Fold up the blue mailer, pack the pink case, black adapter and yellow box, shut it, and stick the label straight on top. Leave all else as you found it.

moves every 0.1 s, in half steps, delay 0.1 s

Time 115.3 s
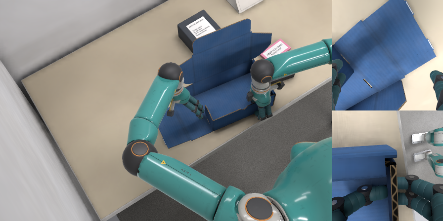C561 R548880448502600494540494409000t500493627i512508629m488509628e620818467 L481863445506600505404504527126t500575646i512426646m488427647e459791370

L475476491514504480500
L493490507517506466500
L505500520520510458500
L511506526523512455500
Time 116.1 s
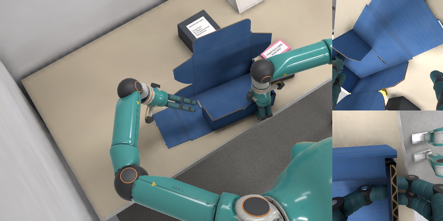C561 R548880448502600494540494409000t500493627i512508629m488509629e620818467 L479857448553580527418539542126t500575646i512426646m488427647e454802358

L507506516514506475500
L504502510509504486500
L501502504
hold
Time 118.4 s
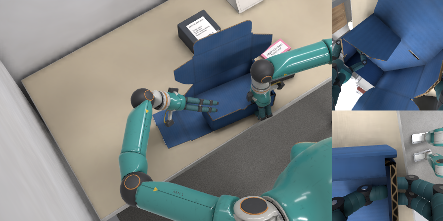C561 R548880448502600494540494409000t500493627i512508629m488509628e620818467 L500860448570564530432549554126t500576645i512426646m488427647e456812358

L571500498497500506500
L569502525497500506500
L560504542496500507500
L540502547t500497501
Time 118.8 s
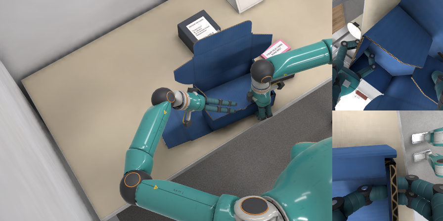C561 R548880448502600494540494409000t500493627i512508629m488509629e620818467 L514860449567568529429547553126t500577645i512426646m488427647e456810358

L522502540
L508502523t500498501
L497502503
L475500474501500499500
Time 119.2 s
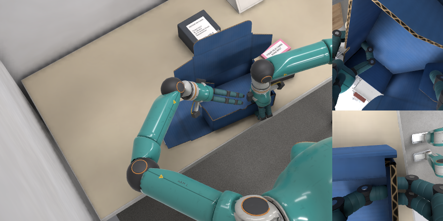C561 R548880448502600494540494409000t500493627i512508629m488509629e620818467 L519860455566569528429547552126t500574646i512426646m488427647e460810367

L454498450503500494500
L437496444503502492500t500501500
L430496451502502493500
L421496468501500496500t500501499
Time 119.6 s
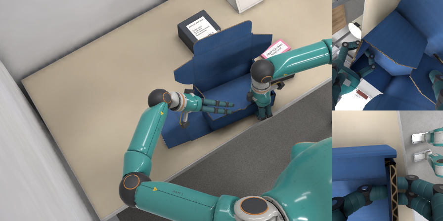C561 R548880448502600494540494409000t500493627i512508629m488509629e620818467 L508859446569566529431549553126t500574646i512426646m488427647e456810357

L415496482
L420496489500500497500
L436496495
L462500498
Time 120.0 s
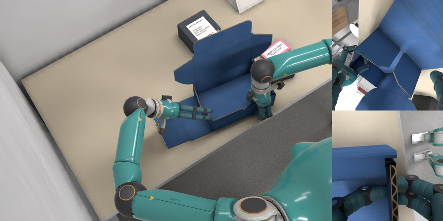C561 R548880448502600494540494409000t500493627i512508629m488509629e620818467 L491858441570564530432550553126t500575645i512426646m488427647e453810350

L487500501
hold
hold
L458508491518504510500
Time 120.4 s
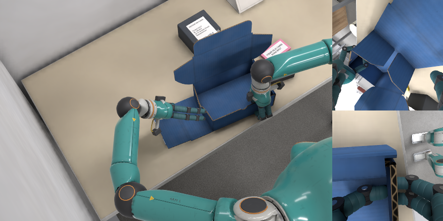C561 R548880448502600494540494409000t500493627i512508629m488509629e620818467 L488858441570564530432550554126t500575645i512426646m488427647e453810350

R501516499 L415516476535508519500
R501510499496500496500 L397518469541508522500
R500500500490500496500 L400518472541508522500
R500484503485502493500 L400518472541508522500
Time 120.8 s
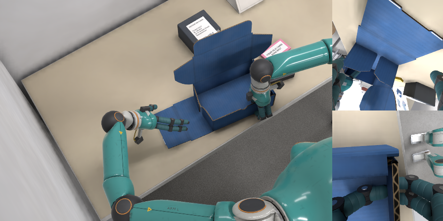C561 R548880447504600492540492409000t500493628i512508629m488508629e620818467 L471861437564564543430526566126t500575645i512426646m488427647e451811341

R497468506479502490500 L406520472538508522500
R496456504476500490500 L424534476531506517500
R496456504476500490500 L451548484520504512500
R497458506475500488500 L476548493511502506500
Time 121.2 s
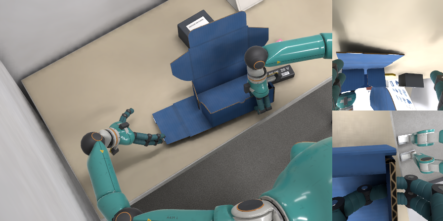C561 R547872448510597478539475411000t500493628i512508630m488508629e617815467 L452867432558560556432498573126t500575645i512426646m488427647e452815334

R497460506476500490500 L490538498
R499474504484500496500 L500522500
R500490500493500498500 L504508501
R500498500 L523502509
